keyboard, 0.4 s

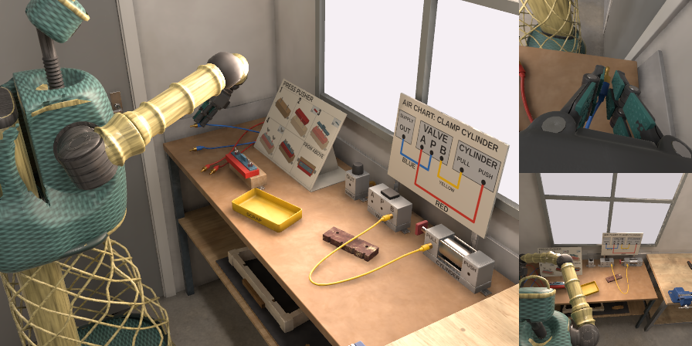R -282 984 2189, -67 72 -20, -29 0 96, 15. Camera 1109, -2 49 87, 100 5 0

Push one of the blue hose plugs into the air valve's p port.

> d24 r92 s19 e3 x14
